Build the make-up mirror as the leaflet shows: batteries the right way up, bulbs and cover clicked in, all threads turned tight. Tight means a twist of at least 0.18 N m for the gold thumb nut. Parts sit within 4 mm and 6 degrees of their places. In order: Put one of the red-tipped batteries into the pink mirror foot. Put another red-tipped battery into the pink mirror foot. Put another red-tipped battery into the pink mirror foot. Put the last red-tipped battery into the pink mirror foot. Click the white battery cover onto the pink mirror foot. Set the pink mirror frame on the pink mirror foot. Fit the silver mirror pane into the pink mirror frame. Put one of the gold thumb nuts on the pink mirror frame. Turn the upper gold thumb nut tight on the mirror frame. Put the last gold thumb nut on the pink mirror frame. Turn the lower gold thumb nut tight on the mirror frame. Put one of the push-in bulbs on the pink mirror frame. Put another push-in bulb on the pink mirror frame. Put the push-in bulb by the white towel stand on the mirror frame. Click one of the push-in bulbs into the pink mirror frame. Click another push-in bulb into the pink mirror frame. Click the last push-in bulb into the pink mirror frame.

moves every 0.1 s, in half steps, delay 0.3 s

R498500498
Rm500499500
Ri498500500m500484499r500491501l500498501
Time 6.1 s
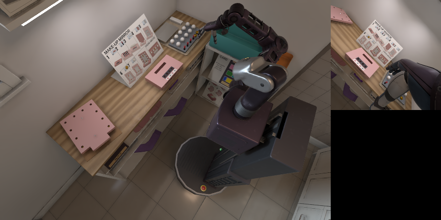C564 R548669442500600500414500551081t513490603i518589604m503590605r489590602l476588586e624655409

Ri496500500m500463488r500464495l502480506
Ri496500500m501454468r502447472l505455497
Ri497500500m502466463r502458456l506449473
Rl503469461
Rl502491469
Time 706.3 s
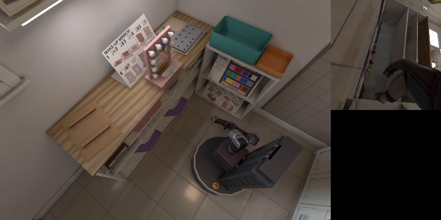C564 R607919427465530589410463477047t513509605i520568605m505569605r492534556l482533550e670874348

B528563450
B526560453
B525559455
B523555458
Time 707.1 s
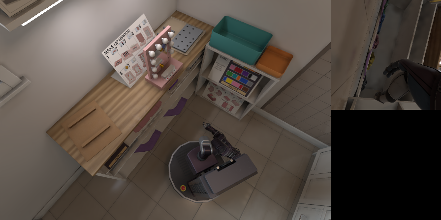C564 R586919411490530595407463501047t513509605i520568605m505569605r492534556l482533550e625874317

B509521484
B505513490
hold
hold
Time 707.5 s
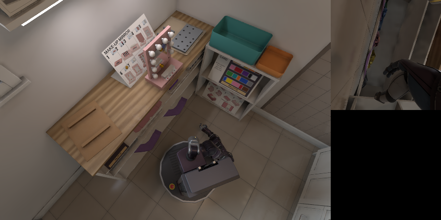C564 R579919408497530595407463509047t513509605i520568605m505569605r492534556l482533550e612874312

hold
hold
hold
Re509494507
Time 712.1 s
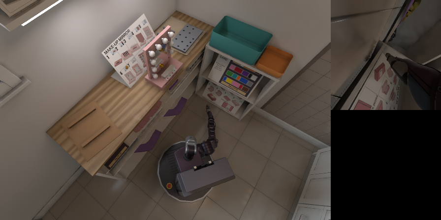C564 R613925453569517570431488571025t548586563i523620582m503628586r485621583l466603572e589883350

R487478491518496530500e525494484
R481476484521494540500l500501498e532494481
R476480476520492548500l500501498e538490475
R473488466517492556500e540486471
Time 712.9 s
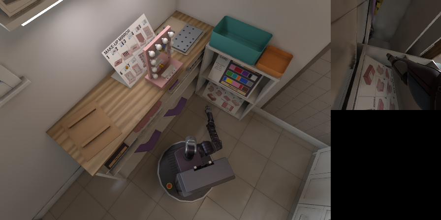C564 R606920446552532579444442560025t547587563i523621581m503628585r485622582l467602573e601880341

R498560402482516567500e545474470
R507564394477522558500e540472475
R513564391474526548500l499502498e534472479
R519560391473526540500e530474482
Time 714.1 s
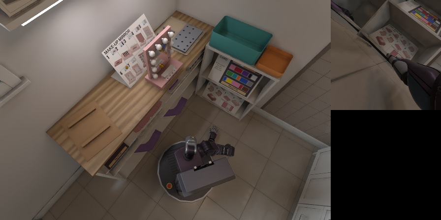C564 R607948394520586548534449579025t547587563i523621581m503628585r485622582l467602573e619867329

hold
hold
Rl500501499 B503498497
B512493491
Rl499501498 B524486483
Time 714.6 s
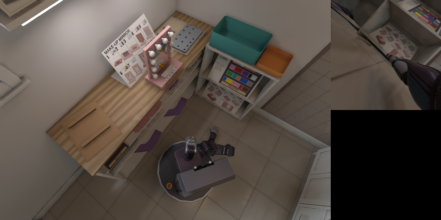C564 R607948394520586547533449579025t547587563i523621581m503628585r485622582l467603573e619867329

Rl499501498 B535479475
B543474468
Rl500501498 B549470463
B551468461
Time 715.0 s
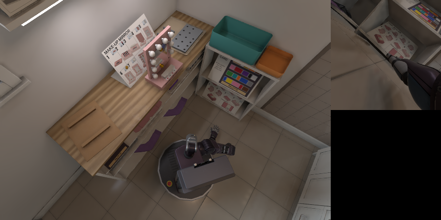C564 R612948399521586547536449578025t547587563i523621581m503628585r485622582l467603572e623867335

B551468461
Rl500501498 B548470463
B544473467
B535478474
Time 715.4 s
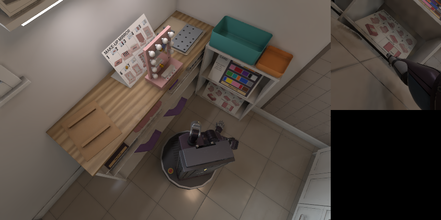C564 R630948413526586544545449573025t547587563i523621581m503628585r485622582l467602573e634867349

B524485482
B512493491
hold
hold
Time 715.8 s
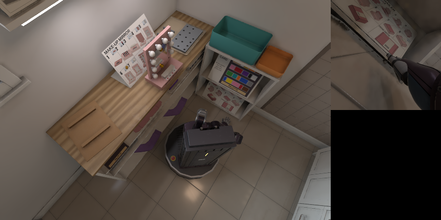C564 R645948423530586541551449569025t547587563i523621581m503628585r485622582l467601574e642867358

hold
hold
R500502500
R500514504
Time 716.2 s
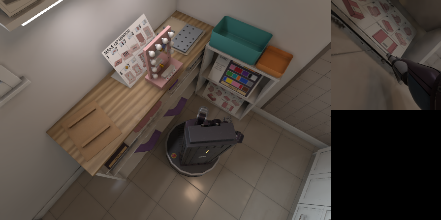C564 R647948424531586541552449568025t547587563i523621581m503628585r485622582l467601574e643867358

R501528508498498502500
R501534510496498502500
R503534510
R501534510498500502500
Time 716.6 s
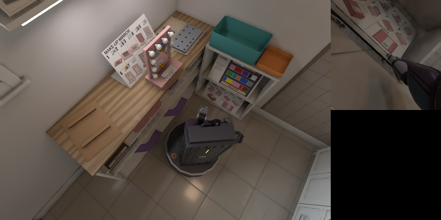C564 R647950424531586541552449569025t547587563i523621581m503628585r485622582l467601574e641869359

R501528508498498502500
R502516504498498500500
hold
hold
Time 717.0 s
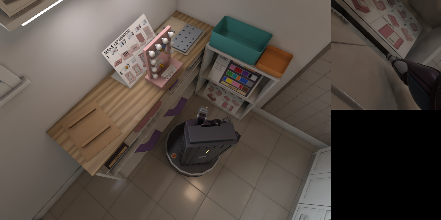C564 R647957427529587540552451570025t547587563i523621581m503628585r485622582l467601574e636874362

hold
R511500493
R521502488502502498500
R525504484504502496500
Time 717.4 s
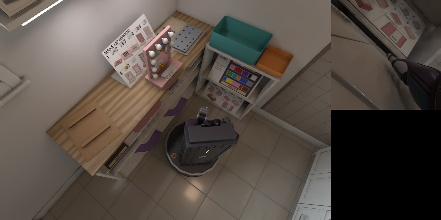C564 R647959427529587539551451571025t547587563i523621581m503628585r485622582l467601574e636874362

R523504484
R523504484502500498500
R521502486502500496500
R511502493
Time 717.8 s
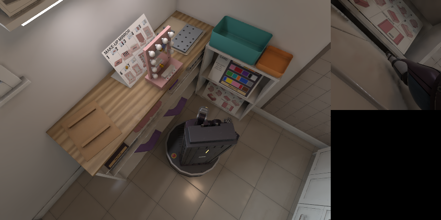C564 R652960424530586541551449569025t547587563i523621581m503628585r485622582l467601574e636874361

hold
hold
R500498500
B501499500
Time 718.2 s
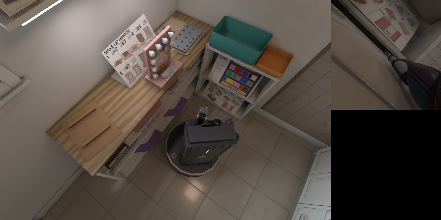C564 R655960422531585542550448569025t547587563i523621581m503628585r485622582l467601574e636874361

B507494500
B517485500
B525479499
B524480499
B514489500
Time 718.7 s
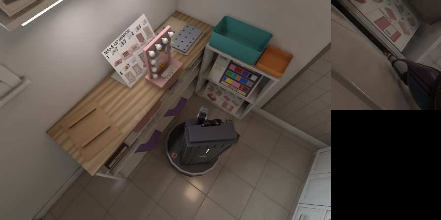C564 R657960426532585542550448569025t547587563i523621581m503628585r485622582l467601574e638874364

hold
hold
hold
hold
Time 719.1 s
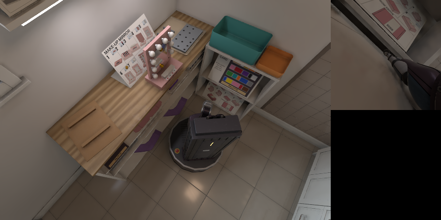C564 R663960433532585541550448569025t547587563i523621581m503628585r485622582l467601574e643874372

R507502509
R513506515500498500500
R514504519
R516502521
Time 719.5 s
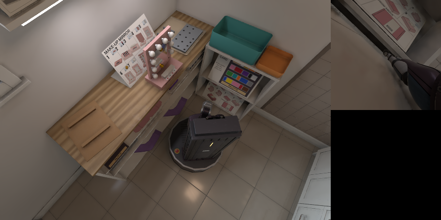C564 R663960433532585542550448569025t547587563i523621581m503628585r485622582l467601574e643874372

R516502523
R516500523
R516500523
R516500521
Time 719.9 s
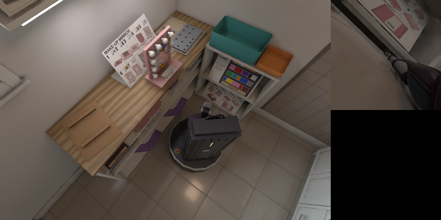C564 R666961437531586541550448570025t547587563i523621581m503628585r485622582l467601574e642875375

R514500519
R512500519
R507500511
hold
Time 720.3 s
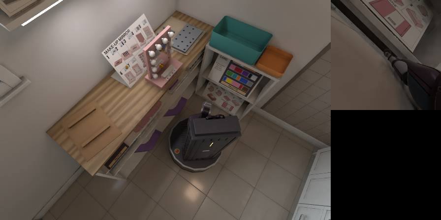C564 R670961442531586541550449570025t547587563i523621581m503628585r485622582l467601574e642876378

hold
hold
R503500506
R507500513
R509500517504500500500
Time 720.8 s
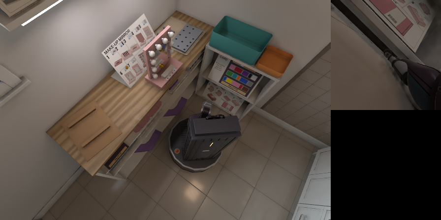C564 R671961443531586541550449570025t547587563i523621581m503628585r485622582l467601574e642876380

R509500517
R509500517
R509502513
R507500509
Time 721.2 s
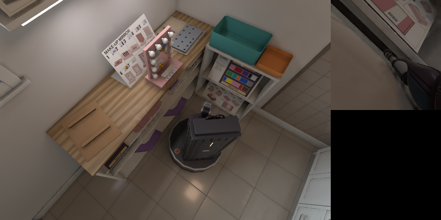C564 R673961446530586542550448569025t547587563i523621581m503628585r485622582l467601574e641876382

R504500504504500496500
hold
hold
R494502505
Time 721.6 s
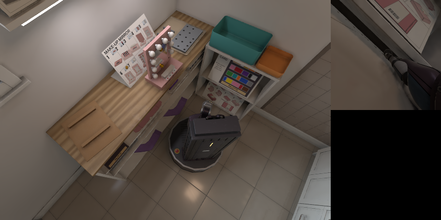C564 R674961448530586542550448569025t547587563i523621581m503628585r485622582l467601574e640877384

R487502511
R481502512
R479502512
R479502512
R479502512
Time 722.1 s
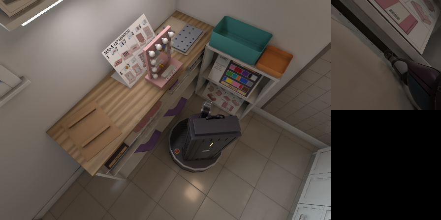C564 R672961449530586542550448570025t547587563i523621581m503628585r485622582l467601574e640877384

R479502510
R479502508
R479502508
R481502506
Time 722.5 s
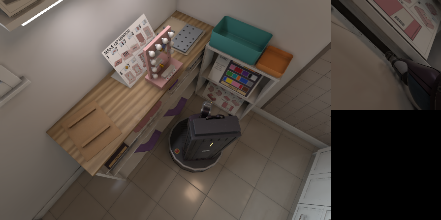C564 R669961451530586542550448570025t547587563i523621581m503628585r485622582l467601574e639878384

hold
R494502502
hold
hold
